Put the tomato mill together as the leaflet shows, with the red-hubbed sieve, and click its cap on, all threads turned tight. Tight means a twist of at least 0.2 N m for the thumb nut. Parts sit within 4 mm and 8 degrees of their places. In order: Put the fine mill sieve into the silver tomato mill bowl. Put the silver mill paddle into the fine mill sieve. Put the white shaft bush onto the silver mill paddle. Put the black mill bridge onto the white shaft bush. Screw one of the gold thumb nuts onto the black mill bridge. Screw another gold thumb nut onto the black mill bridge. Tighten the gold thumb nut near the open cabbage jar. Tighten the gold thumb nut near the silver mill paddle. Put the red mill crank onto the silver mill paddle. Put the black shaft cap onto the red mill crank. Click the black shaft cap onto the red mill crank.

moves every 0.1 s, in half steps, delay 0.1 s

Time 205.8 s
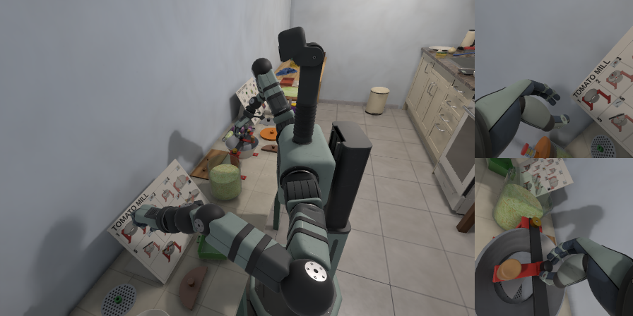C535 R499666548500600500409500458024t513521604i520558605m505557605r491534555e525568524 L429632365453587517581550470030t513482605i520439605m505439605r492466555e528607307

Rt500502500i500499500m500498500
Rt500505500i500495500m500495500
Rm500495500
Rt500504500i500495500m500494500
Rt500501500i500499500m500499500
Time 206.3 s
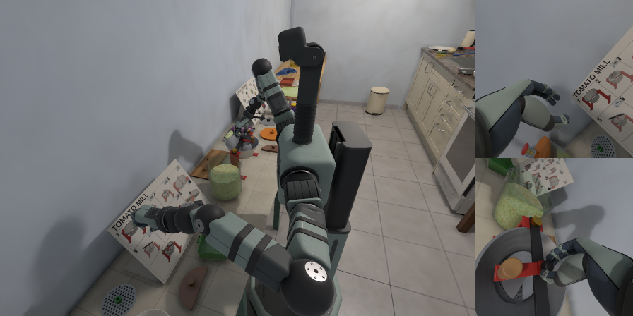C535 R499666548500600500409500458018t513524605i520554605m505554606r491534555e525568524 L429632365453587517581550470030t513482605i520439605m505439605r492466555e528607307

Rt500505499i499498500m500498499r500500499
Ri499499499r500500498
R502498500t500507498i499497499m500497498
R500494500i500497499r500500498
R500492500
